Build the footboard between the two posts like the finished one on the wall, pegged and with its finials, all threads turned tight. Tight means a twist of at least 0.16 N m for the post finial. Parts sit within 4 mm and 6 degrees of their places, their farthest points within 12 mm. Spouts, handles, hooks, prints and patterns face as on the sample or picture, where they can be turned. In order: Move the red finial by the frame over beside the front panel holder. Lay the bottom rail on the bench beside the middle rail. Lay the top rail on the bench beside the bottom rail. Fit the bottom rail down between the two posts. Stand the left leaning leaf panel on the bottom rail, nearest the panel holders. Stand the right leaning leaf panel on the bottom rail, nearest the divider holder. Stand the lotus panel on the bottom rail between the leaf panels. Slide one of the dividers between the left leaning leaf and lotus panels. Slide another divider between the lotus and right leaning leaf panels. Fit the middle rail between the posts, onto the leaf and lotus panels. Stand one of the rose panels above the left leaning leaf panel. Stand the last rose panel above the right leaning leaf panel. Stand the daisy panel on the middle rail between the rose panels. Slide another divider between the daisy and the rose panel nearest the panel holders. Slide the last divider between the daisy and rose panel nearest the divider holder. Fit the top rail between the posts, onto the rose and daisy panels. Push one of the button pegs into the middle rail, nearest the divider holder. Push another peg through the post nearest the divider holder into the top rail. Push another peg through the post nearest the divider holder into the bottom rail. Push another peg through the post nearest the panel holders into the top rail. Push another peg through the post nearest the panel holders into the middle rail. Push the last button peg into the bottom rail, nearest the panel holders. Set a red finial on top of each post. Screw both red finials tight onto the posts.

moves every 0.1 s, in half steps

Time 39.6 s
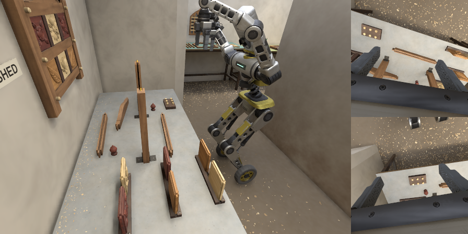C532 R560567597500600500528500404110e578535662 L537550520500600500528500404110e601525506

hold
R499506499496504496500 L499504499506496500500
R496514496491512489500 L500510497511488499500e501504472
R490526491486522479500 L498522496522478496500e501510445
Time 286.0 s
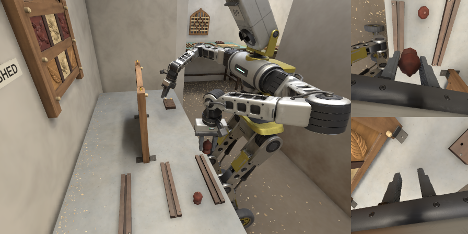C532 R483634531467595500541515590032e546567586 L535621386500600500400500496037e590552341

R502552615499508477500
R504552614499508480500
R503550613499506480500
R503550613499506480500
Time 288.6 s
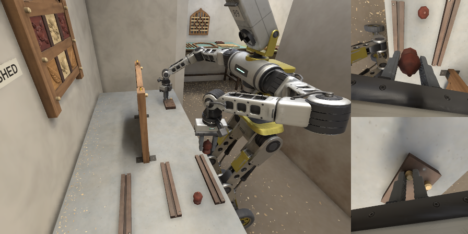C532 R484666585500600500554500584015e546573585 L535621386500600500400500496037e590552341

R500482500
R499466499
R500462497
R501470490501500501500
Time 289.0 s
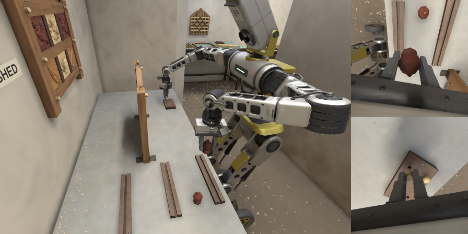C532 R484659584500600500554500584015e548571587 L535621386500600500400500496037e590552341

R500478470502498504500
R501484445503496508500
R500482416505496512500
R500478395505494515500
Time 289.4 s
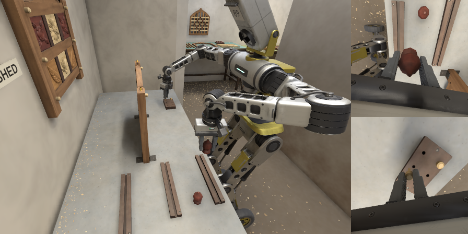C532 R484655570493600503552501586015e550570588 L535621386500600500400500496037e590552341

R500476384504494517500
R501476380505494518500e481494491
R501474380507494517500e469498483
R501474380507494517500e458502475
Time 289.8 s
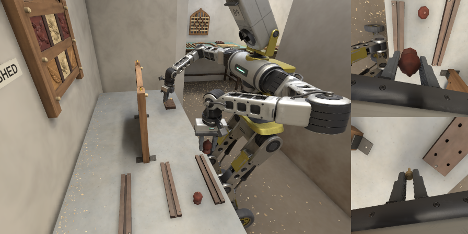C532 R485650545480598507547503588015e547569586 L535621386500600500400500496037e590552341

R502476381505494518500e450502469
R499474378505492521500
R498474380504490522500
R497476378503488524500
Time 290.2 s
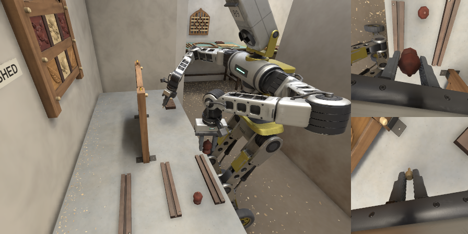C532 R485645522466594509541506591015e535570578 L535621386500600500400500496037e590552341

R495474377501484528500
R494474376502482531500
R494472376500480535500
R491472376501480538500e446516408
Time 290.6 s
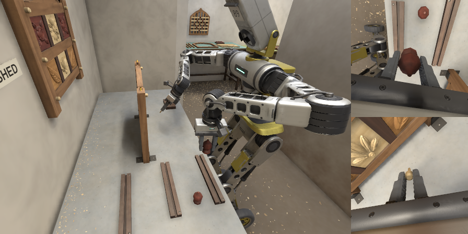C532 R483638492441581503525514596015e522574562 L535621386500600500400500496037e590552341

R491472376502478542500e451516399
R489470375502476548500e459520393
R487468375504474552500e469522388
R487466375506474556500e477520385
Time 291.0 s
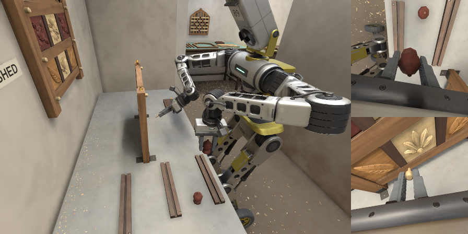C532 R480632465417555493502516599015e513578539 L535621386500600500400500496037e590552341

R489464375506476559500e488520379
R491464376507478561500e498516377
R493466383509482559500
R493470394508486553500
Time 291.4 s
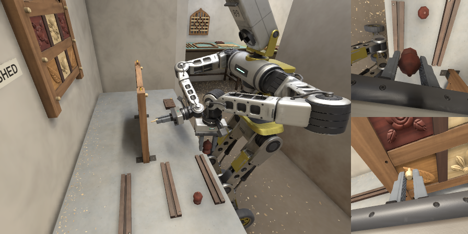C532 R479624439403516481482506598015e512582513 L535621386500600500400500496037e590552341

R496476421508492539500
R499484450506496527500
R499492477
R498498493502498504500
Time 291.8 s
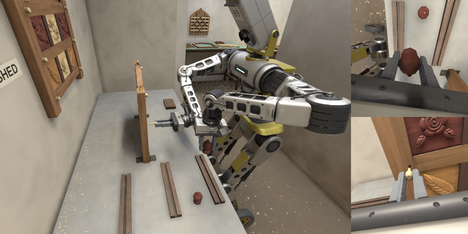C532 R478621430402500479479500598015e515584501 L535621386500600500400500496037e590552341

hold
hold
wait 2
R492500500
R483500501500502497500
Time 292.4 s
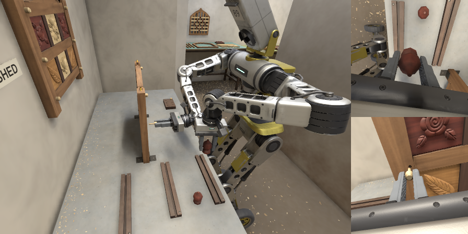C532 R478621430402500478478500598015e515584501 L535621386500600500400500496037e590552341

R479500500
R483500498
R483500498
R482500500
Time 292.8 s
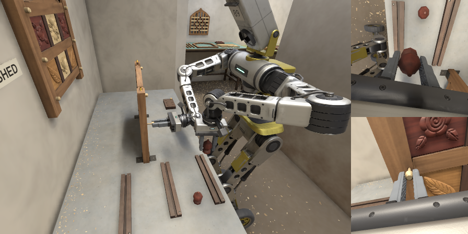C532 R475621429402501479479500598015e515584501 L535621386500600500400500496037e590552341

R483500501
R486500501500500500510
R489500501
R497502500
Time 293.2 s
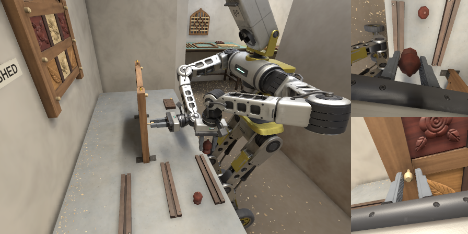C532 R473621429402501479479500598025e515583501 L534621386500600500400500496037e590552341

R517500502
R527500503
R527502506
R524502506
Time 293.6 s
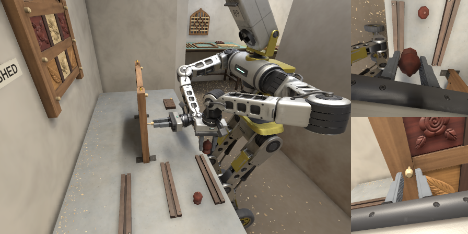C532 R477622430402501479479500598025e515584501 L535621386500600500400500496037e590552341

R516500503
hold
hold
R500500500500500500476
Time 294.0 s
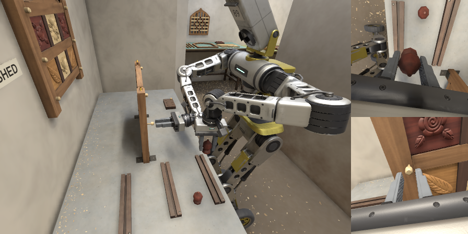C532 R479622430402501479479500598025e515584502 L535621386500600500400500496037e590552341

hold
hold
hold
R499500499
R491500498
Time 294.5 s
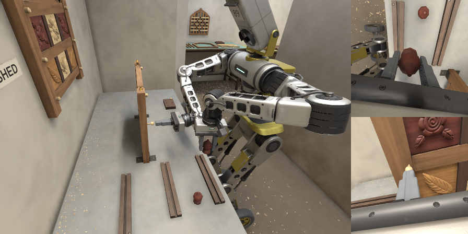C532 R479622430402501479479500598000e515584501 L535621386500600500400500496037e590552341

R483500498
R479500500
R480498498
R474498498
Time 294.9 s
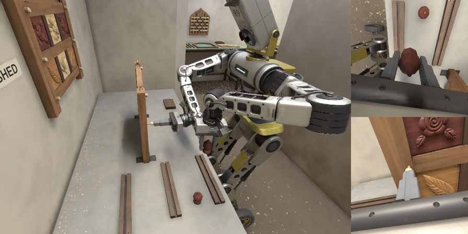C532 R477622430402501478478500598000e515584502 L535621386500600500400500496037e590552341

R469498499e498490496
R467498497
R467498497
R467500497
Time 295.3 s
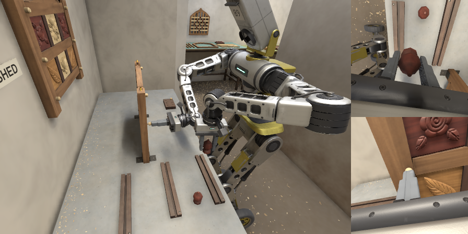C532 R474622429402501478478500598000e515583501 L535621386500600500400500496037e590552341

R470498497
R474498498
R482498500
hold
hold
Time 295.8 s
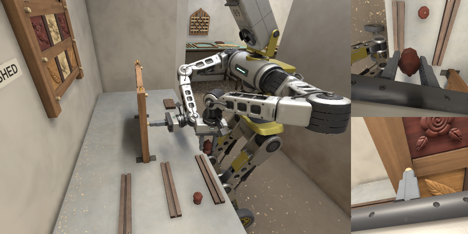C532 R472622429402501478478500598000e515583501 L535621386500600500400500496037e590552341

R500500503
R519500506
R537500507
R544500510500500500532
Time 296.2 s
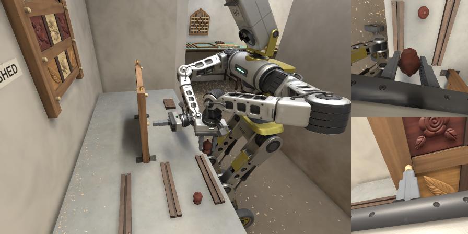C532 R477621430402501479479500598000e515583501 L535621386500600500400500496037e590552341

R531504523498502493500
R515508540496504486500
R506510568495506476500
R506514592493508466500e480480587
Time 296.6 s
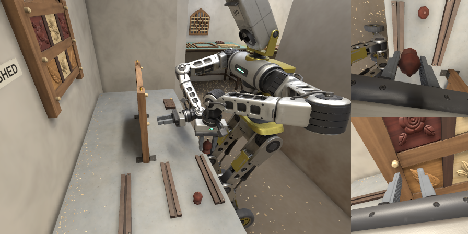C532 R481623441403514482482506598032e513583509 L535621386500600500400500496037e590552341

R508516610492512458500
R512518618492514455500
R512520621492516455500
R512520624494520456500
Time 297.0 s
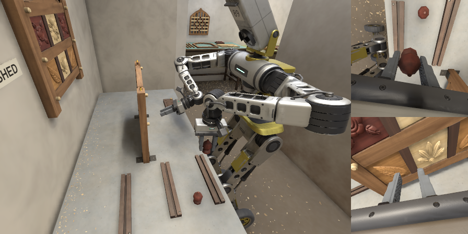C532 R483627466411544490496515599032e512579534 L535621386500600500400500496037e590552341

R513520623494522456500e526472615
R513520623494522459500
R513522623492522461500
R515524621492522464500
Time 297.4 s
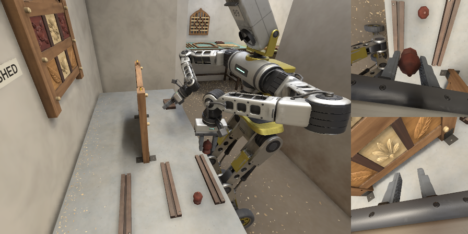C532 R486632493427568500517519597032e520573559 L535621386500600500400500496037e590552341

R513524620492524464500
R512524621493524466500
R512526621491524468500
R513528620490526469500
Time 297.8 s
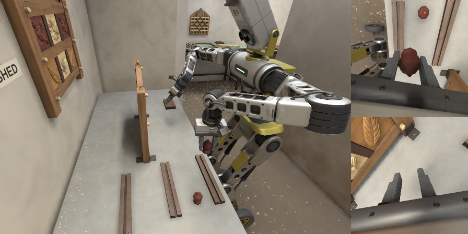C532 R489637519447584506538518591032e536569579 L535621386500600500400500496037e590552341

R512530618491526471500
R510532617490524472500
R509534616489524474500
R510534614489526474500
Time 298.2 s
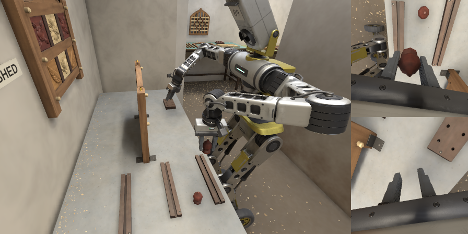C532 R491644544466594507558515580032e553567590 L535621386500600500400500496037e590552341

R510536614487526475500
R510536614489526476500
R509536613490526475500
R508536610490526475500
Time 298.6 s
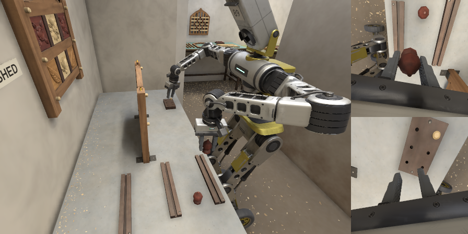C532 R493652568485599503575509566032e561567593 L535621386500600500400500496037e590552341

R509534603492524476500
R509530592495522479500
R506522568496516486500
R504514544498510490500
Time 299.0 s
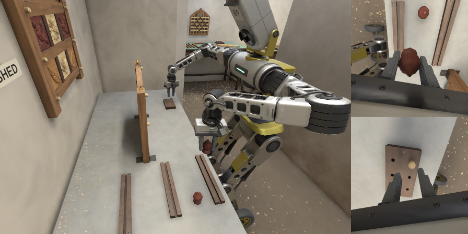C532 R495658586499600500584501555032e559568592 L535621386500600500400500496037e590552341

R501508523
hold
hold
hold
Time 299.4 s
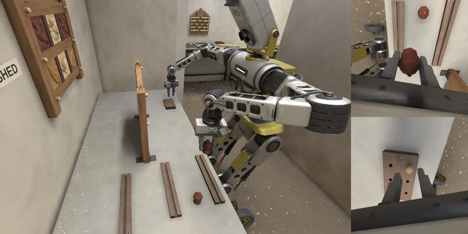C532 R495659587500600500584500554032e558568591 L535621386500600500400500496037e590552341

hold
R501514499
R501530499
R500536497
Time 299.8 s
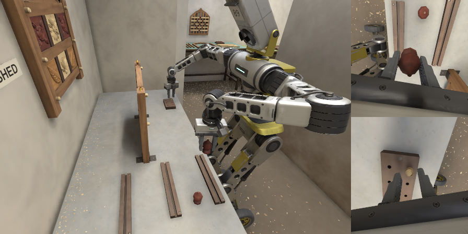C532 R495663587500600500584500554032e556569591 L535621386500600500400500496037e590552341

R500532500
R500518500
R500506500
hold
R500500500500500500468
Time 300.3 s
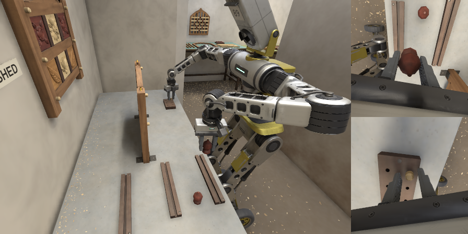C532 R495666587500600500584500554032e554570590 L535621386500600500400500496037e590552341

hold
hold
hold
hold
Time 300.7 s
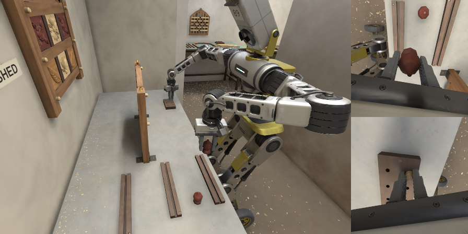C532 R495666587500600500584500554014e554570590 L535621386500600500400500496037e590552341

hold
R500482500
R500466500
R500462500
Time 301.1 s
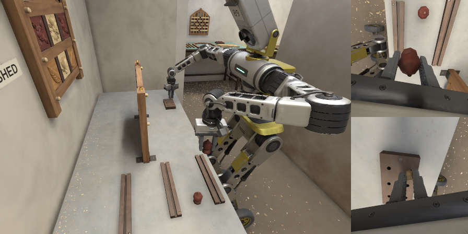C532 R495662587500600500584500554014e556569591 L535621386500600500400500496037e590552341

R498470493501500501500
R496478475506496505500
R492484452510492509500
R486484428515490513500
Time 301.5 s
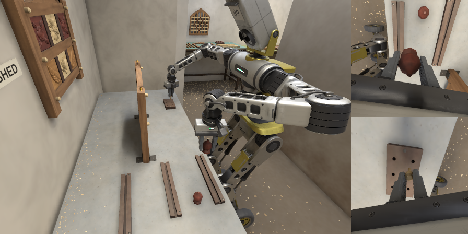C532 R494657582496600504583501556014e558568592 L535621386500600500400500496037e590552341

R483482409519488517500
R481480396524484521500
R480478391524484521500
R480478391524486521500e439512469
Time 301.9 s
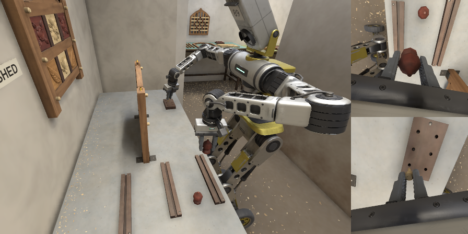C532 R490653560481596519576503565015e553569589 L535621386500600500400500496037e590552341

R480478391527486521500e424510459
R480480391527484521500
R479482389522482520500
R481486386519480520500
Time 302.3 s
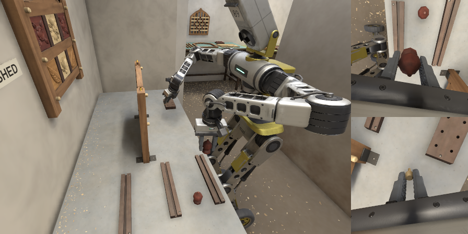C532 R486648537463587533567501574015e536573578 L535621386500600500400500496037e590553341

R483490385518478522500
R484494383514476523500
R485498382511476524500
R485502382510474522500
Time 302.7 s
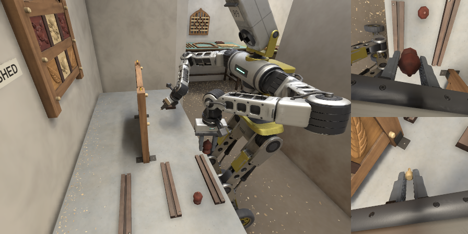C532 R482647511443575534554502584015e521579559 L535621386500600500400500496037e590552341

R487506380508470524500
R490510380506468527500e471528404
R491514379503466530500e478524405
R491518379502464531500
